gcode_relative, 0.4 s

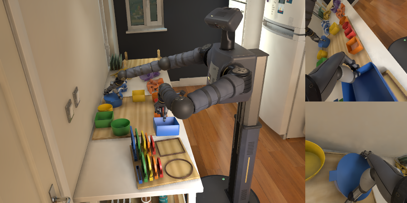R 712 -487 60, -1 1 -100, 79 -62 -1, 96, tips 15 -35 108, 21 126 110, 4 126 112, -13 122 112, -28 117 92. L 397 0 126, 6 22 -97, -6 97 21, 0, tips 14 -40 124, 24 -51 126, 5 -51 125, -10 -42 56, -22 -42 51. Base. Camera 563 1279 894, -7 -89 -45, -99 11 -5

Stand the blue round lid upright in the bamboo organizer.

T1 M100 (thumb) -0.1 -1.4 -1.2
T1 M100 (middle) 0.0 -1.3 0.4
T1 M100 (ring) -0.1 -1.4 0.6
T2 G91 G1 X-6.7 Y50.8 Z-29.1 A0.4 B-0.9 C1.6 S0.0
